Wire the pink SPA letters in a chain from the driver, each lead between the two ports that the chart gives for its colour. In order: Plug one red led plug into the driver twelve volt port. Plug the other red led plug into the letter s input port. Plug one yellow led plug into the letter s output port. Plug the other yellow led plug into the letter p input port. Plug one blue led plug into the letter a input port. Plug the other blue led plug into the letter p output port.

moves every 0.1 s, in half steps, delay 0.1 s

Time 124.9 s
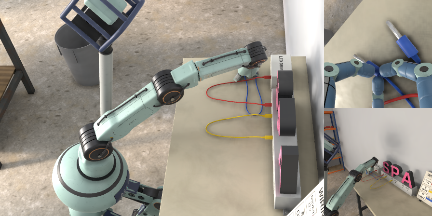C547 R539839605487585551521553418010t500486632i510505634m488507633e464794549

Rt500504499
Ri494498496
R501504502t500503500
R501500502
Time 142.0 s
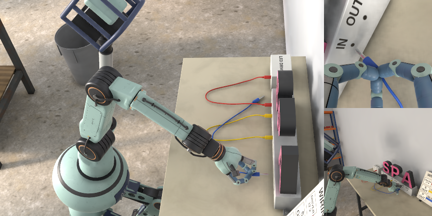C547 R529830472567574490427568511001t500493630i508503633m491503633e417755519

R513498499502502506500
R516498497
R517500499
R517500499
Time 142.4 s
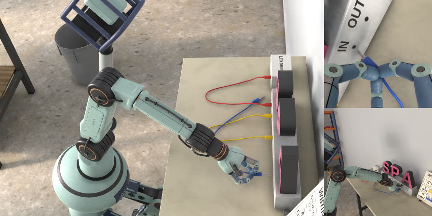C547 R531830472565575490426566512001t500493630i508503633m491503633e419756518

R516500497498500496500
R516500497498500494500
R514500498499500492500
R516500497499500492500
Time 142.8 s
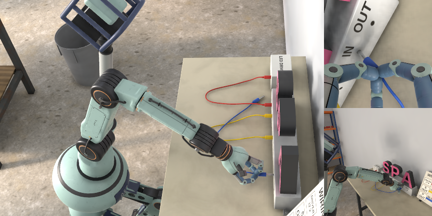C547 R535830472566574489427567512001t500493630i508503633m491503633e421757517

R516500497499500492500
R519500498
R521500498
R520498496t500507496
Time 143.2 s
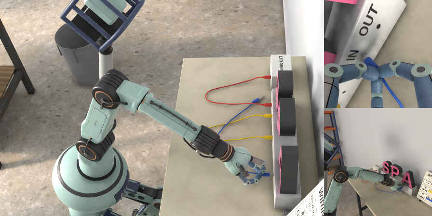C547 R538830471570571489430571511001t500493630i508503633m491503633e422758517

R522500495
R526500495
R524502496
R516502497m517492487
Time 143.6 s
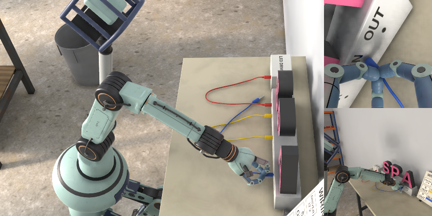C547 R542830471570571489430571511001t500494630i508504634m491504633e425759515

hold
hold
R507502497t500504497i485491488m515492489
R504502498t500496500i495497494m506497494
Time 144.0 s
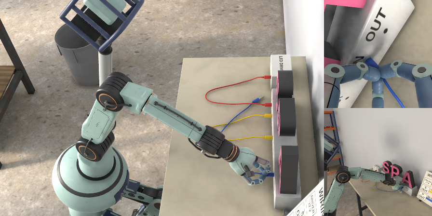C547 R542830471570571489430571511001t500495630i508505634m491505633e425759515

R499502498t500488503i506503498m495503498
R497500499t500485503i509506499m491506499
R496500500t500486504i510507501m490507501
Rt500493501i506504501m493505501
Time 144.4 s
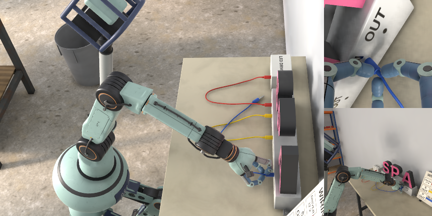C547 R542830471570571489430571511017t500482632i514508632m486508632e425759516

Rt500499500m498502501
hold
R498496501m501499500
R487486501498498501500
R474474505496494500500
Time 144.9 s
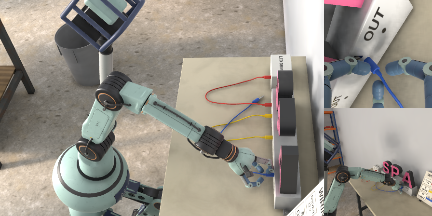C547 R541830471570571489430571511026t500479633i518510632m482511633e424759516

R461462515490486502500
R456454530484476504500
R466460554476464506500
R481474573471454508500
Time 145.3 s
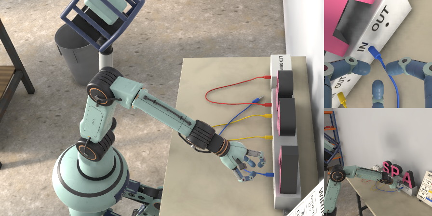C547 R534823474570571491429570499025t500479633i518510632m482510633e416755520

R492484584466450508500
R499490585466450508500
R503494584468448507500
R506496585467448505500
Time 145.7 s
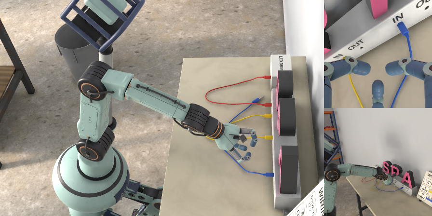C547 R531818492568573498433561457025t500479633i518510632m482510633e410752524

R505498587467448505500
R506498585469448504500
R507498584468446503500
R506498586470446502500
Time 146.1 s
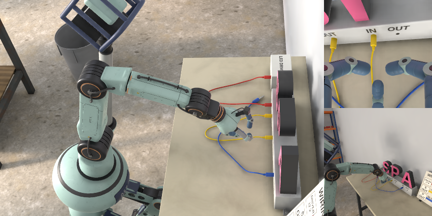C547 R532818510564576505455543422025t500479633i518510632m482510633e409752524

R505498587470448502500
R506498585470448502500
R506498585471446499500
R506498586473446498500
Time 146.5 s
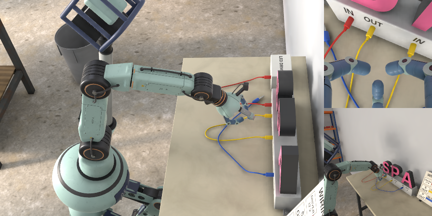C547 R533818529560580511490521403025t500479633i518510632m482510633e411752525

R506498585473446498500
R506498585471444497500
R507498584472444497500
R508500586474446496500
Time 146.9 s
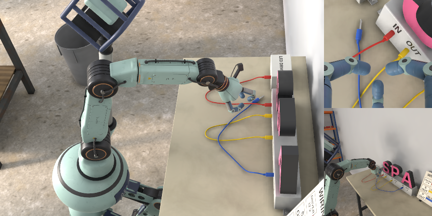C547 R534817548555582517530499405025t500479633i518510632m482510633e415754526

R512504584474446496500
R515506581476448495500
R525514568481456495500
R529520548488468497500
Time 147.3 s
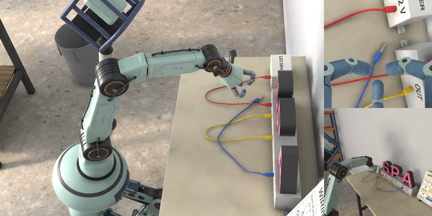C547 R537818566550584521565480427025t500479633i518510632m482510633e423756530

R526522530492480497500
R518516516497488497500
R509508507
hold
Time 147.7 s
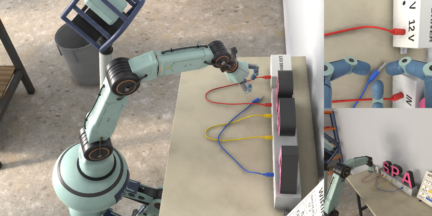C547 R542822574548585523576474441025t500479633i518510632m482510633e430760533

hold
hold
hold
R503514497
R504528494498498501500
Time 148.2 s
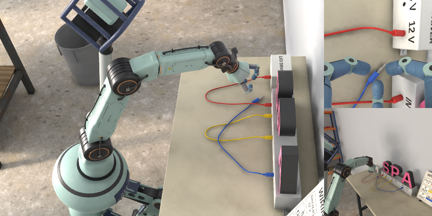C547 R543822574548585524576474441025t500479633i518510632m482510633e430760533

R506538493
R505538491500500500500
R502532480
R501524467
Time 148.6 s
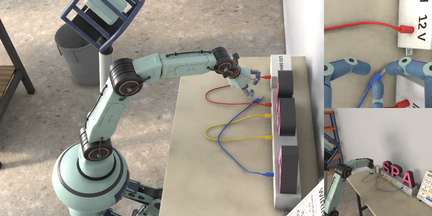C547 R544829572547585523577473442025t500479633i518510632m482510633e432761533

R503518462
R504518464
R505518472
R504518483m500501500
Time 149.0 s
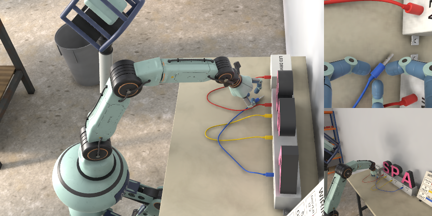C547 R544834565547585524577474441025t500479633i518510632m482510632e432761531

R501518493
R501514497
R501508497m498500501
R502506499
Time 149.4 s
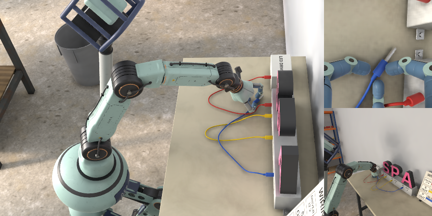C547 R545837563547585523577473442025t500479633i518510632m483510632e433762531

R500502500
hold
Rm498500500
hold
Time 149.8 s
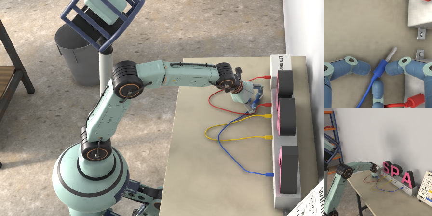C547 R545838563547585523577473441025t500479633i518510632m483510633e433762531

R502502499500498500500t500505500i496497500m503498500
R502504495500492500500m504498500
R501504493502484499500t500505500i496498500m504498500
R502504495502484499500t500504500i496498500m504498500
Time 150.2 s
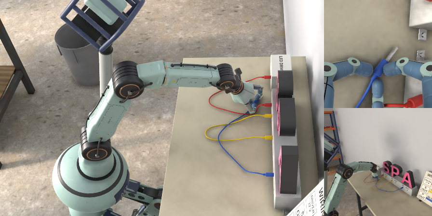C547 R545839562546585525579473445018t500484633i515508633m485508632e434762531

R502504499500488500500t500504500i496498500m504498500
Rt500504500i500501500m504498500
R500508500t500502500i500501500m504498500
Rt500501499i499499499m501500499
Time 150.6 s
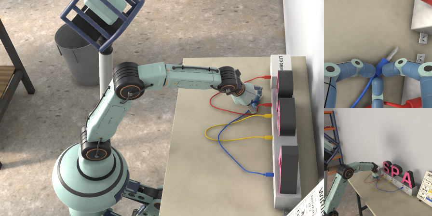C547 R545839562545585529583473450012t500487633i514508633m489506633e435763530

Rt500503497i494497497m504498497
Ri493496497
hold
R501502502
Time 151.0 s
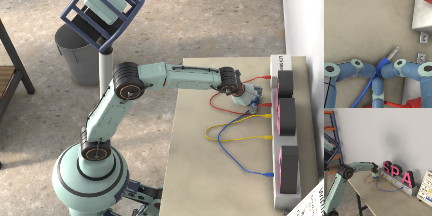C547 R545839562545585529583473450009t500487633i511506630m490506632e435763530

R501498502
R498490501
R496480502t500503499
R492472501t500504498i499499500m505497497
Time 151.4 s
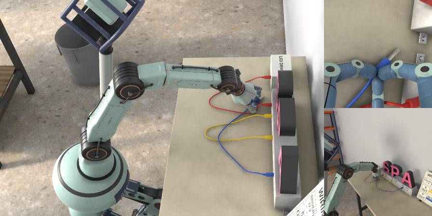C547 R545837562544585529583473450006t500488632i508505629m490506632e434762530

R487468501500504500500t500504498i498499499m506497496
R481470502500506500500t500505498i497498499m506496496
R477476503500508500500t500505497i497498498m506495495
R486486502t500506497i496498499m507494495
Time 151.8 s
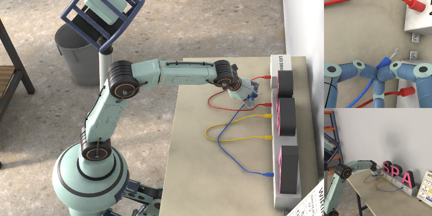C547 R542832562545585528581473448003t500490632i507504629m492506632e430760530

Rt500505497i497499499
Ri499499500m506495496
R500502500i498499500
R496500502t500506497i497498499m507494495
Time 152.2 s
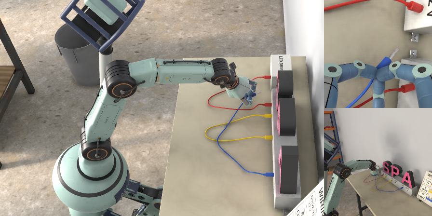C547 R540830562546585527580473446002t500490632i506503629m492506632e428759529

R481498506500502500500t500507496i495497497m509493493
R460496513502504499500t500508495m510493492
R434490519501506497500i494497496m510492492
R413488524501508497500
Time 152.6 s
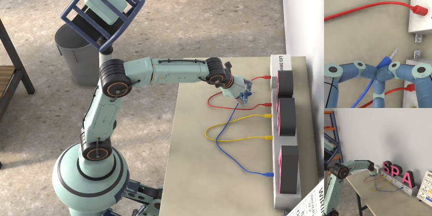C547 R534830564547584526579473445001t500491633i505503629m492506633e424757529

R391486520503512497500t500509494i494496495m511492491
R384484508503516497500t500508495i494497496m510492492
R392482472502522495500t500509494i493496495m511492491
R412484431502526495500t500510493i492495494m512491489
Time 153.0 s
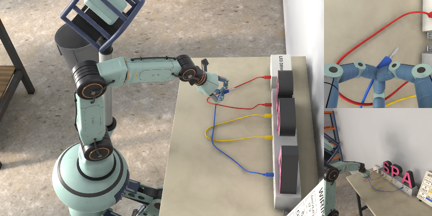C547 R511826567553582522571471436001t500491633i505503630m492507633e404751524

R438488400503528497500t500511492i491494493m514490488
R465492387501528497500i490494492m514489487
R486494380499528498500t500511492
R499494376498528496500m514489487
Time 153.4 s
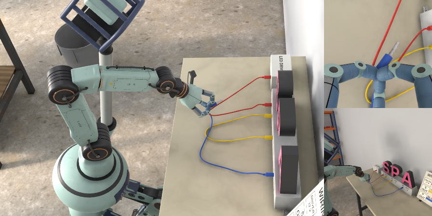C547 R500824545560579512556470422000t500491633i505503630m493507633e382750519

R516496374498528496500
R533498377498528496500
R548502384498526496500
R562504391498524496500
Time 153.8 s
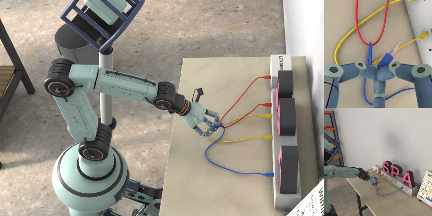C547 R504823518563578500538469413000t500491633i505503630m493507633e381749527

R586510416498522496500
R606518442498518494500t500511492
R600528464498512494500
R580532474i489494491
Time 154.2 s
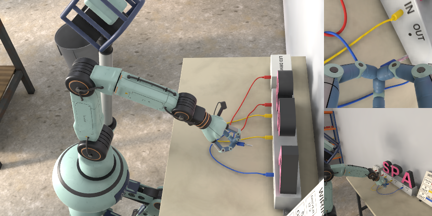C547 R522826502565576491524468408000t500492633i506503630m493506633e399750527

R555526485
R534518492
R516508497t500510493i491495493m512491489
Rt500508494i493496495m510492491
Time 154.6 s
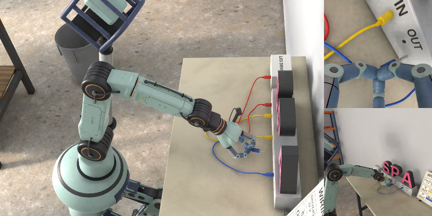C547 R533831499565575490523468408000t500492633i506503630m493506633e412753524

hold
hold
R500500500499492498500
R499500498499482498500
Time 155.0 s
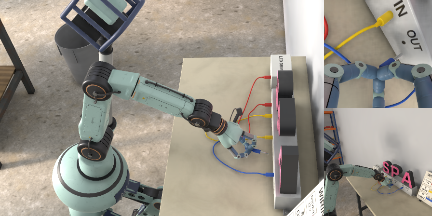C547 R533831499565575490523467408000t500492633i506503630m493505633e413753523

R501498497499476498500
R503498497497476497500
R501500497497478497500
R501500497499480498500
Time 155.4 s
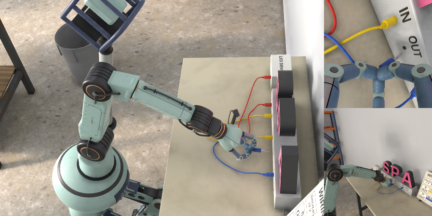C547 R533830498568574500538465414000t500492633i506503630m493505633e413753523

R501500497499486498500
hold
hold
hold
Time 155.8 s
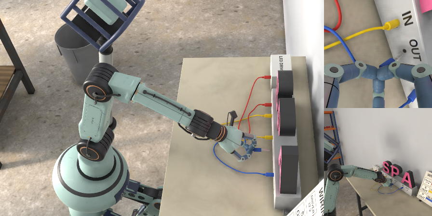C547 R533830498568573505544464418000t500492633i506503630m493505633e414754522

R505500502501500502500
R510500502
R512500502503500501500
R508500499
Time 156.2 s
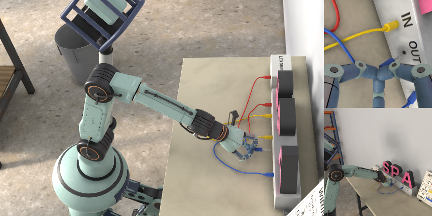C547 R535830499568573505544465417000t500492633i506503630m493505633e415754522

R510500498
R513500499
R513500499
R513500499
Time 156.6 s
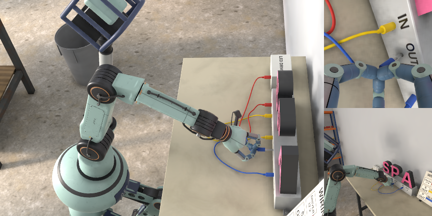C547 R537830498568574506544466417000t500492633i506503631m493505633e417755521

R513500499
R513500499
R508500499
Rt500509494i491495494m512492490
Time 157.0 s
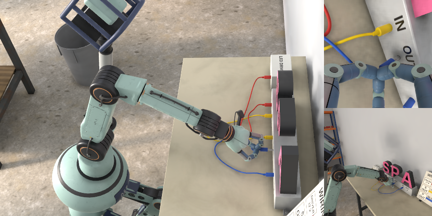C547 R539830498567574506545466417000t500492633i506503630m493505633e419756521

Rt500511493i490495492m513491489
Rt500512492i489494491m514491487
hold
R508500499498506496500
R513502499499514492500
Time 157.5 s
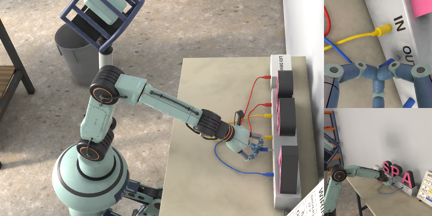C547 R539830498567574506545466417000t500492633i506503631m493505633e420756521

R514502498499518494500
R514500498501518497500
R519500498502518499500
R523500497502516499500
